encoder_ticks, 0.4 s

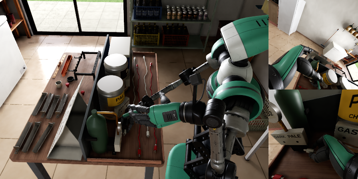R joints 40 3 -61 66 24 -30 72, 529 191 44, -1 72 -69, 100 3 2, 5, tips 16 34 124, 17 61 126, 6 45 62, -10 41 56, -22 41 51. L joints 23 66 48 111 84 -96 80, 370 436 585, 58 -71 -41, -74 -67 11, 96, tips 15 12 123, 21 -106 124, 4 -106 125, -13 -107 122, -28 -104 102. Torso joints 359. Base. Camera 291 910 1080, 18 -71 -68, -97 -25 0
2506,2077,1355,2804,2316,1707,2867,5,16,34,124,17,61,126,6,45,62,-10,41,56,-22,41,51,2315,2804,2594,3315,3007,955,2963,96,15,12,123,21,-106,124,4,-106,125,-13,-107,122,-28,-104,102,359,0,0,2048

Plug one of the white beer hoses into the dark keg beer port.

2507,2079,1356,2809,2318,1702,2866,0,17,51,118,19,44,119,6,45,62,-10,42,56,-21,41,51,2315,2804,2594,3314,3007,955,2963,96,15,12,123,21,-106,124,4,-106,125,-13,-107,122,-28,-104,102,359,0,0,2048
